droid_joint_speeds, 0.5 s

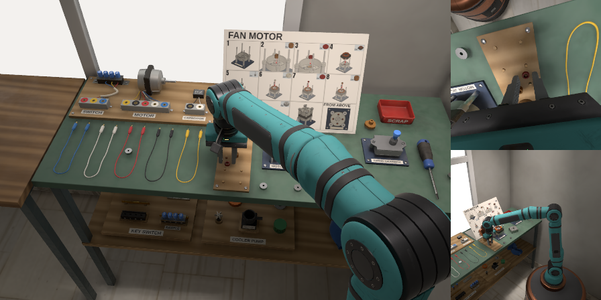R joints -55 4 106 0 69 31, 417 506 33, 0 0 -100, -41 91 0, 26. Camera -212 151 882, 58 33 -75, 49 -87 -1

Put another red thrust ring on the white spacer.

[0.00, 0.00, 0.01, 0.00, -0.02, 0.00, 0.76]
